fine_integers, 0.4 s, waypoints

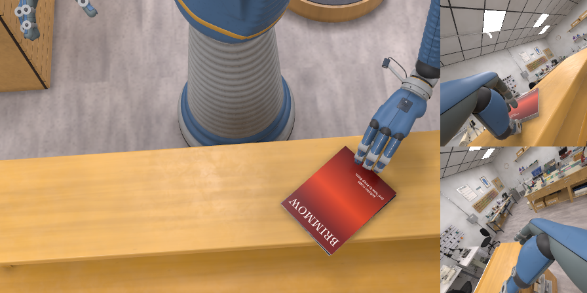R 622 -50 344, 44 78 -45, 81 -56 -18, 154, tips 26 -17 196, 37 167 198, 7 168 200, -22 168 194. L 272 783 46, 63 8 -77, -77 -10 -63, 38, tips 26 -40 198, 37 -103 200, 7 -103 199, -22 -104 194. Camera 1010 977 1778, -26 -29 -92, -67 74 -5
62232,-5029,34420,-20451,-9288,-11205,15360,2635,-1734,19636,3710,16706,19849,698,16786,19959,-2206,16844,19371,27240,78331,4635,-19274,16824,-6036,3763,2640,-3970,19775,3683,-10327,19956,683,-10320,19913,-2193,-10391,19368

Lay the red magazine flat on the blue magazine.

62169,-5111,34445,-20440,-9279,-11224,15360,2630,-1731,19637,3712,16701,19851,695,16783,19960,-2208,16840,19372,23417,77793,10085,-18813,16516,-6520,8252,2652,-2016,19770,3685,-12754,19959,681,-12813,19920,-2195,-12887,19383
